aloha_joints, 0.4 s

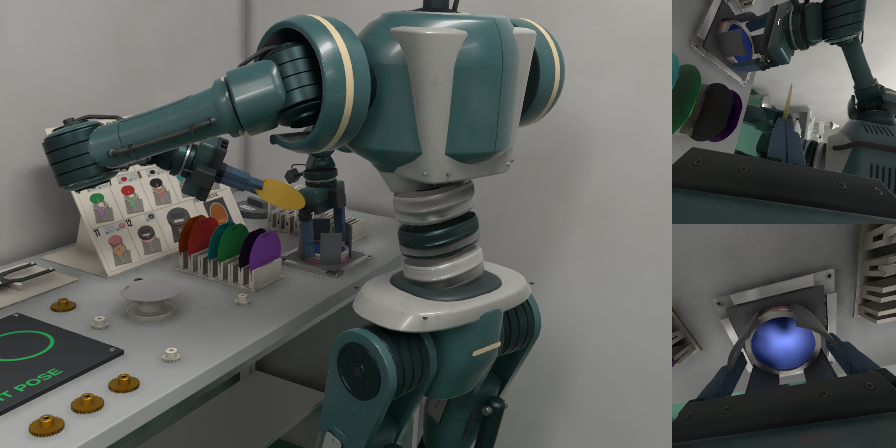R joints 60 30 -83 101 68 -91 -131, 389 -103 39, -11 -5 -99, 35 -94 0, 110. L joints 59 50 -74 97 -41 75 -17, 359 88 189, -48 -80 -36, -42 -15 89, 0. Torso joints 486. Base. Camera -782 848 533, 74 -61 -29, -63 -77 4
[1.026, 0.865, -1.296, 1.686, -0.716, 1.301, -0.302, 0.00, 1.044, 0.528, -1.449, 1.760, 1.184, -1.589, -2.281, 1.00, 0.486, 0.000, 0.000, 0.000]

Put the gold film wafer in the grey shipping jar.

[1.026, 0.862, -1.297, 1.683, -0.713, 1.303, -0.299, 0.00, 1.120, 0.551, -1.386, 1.851, 1.269, -1.686, -2.235, 1.00, 0.486, 0.000, 0.000, 0.000]
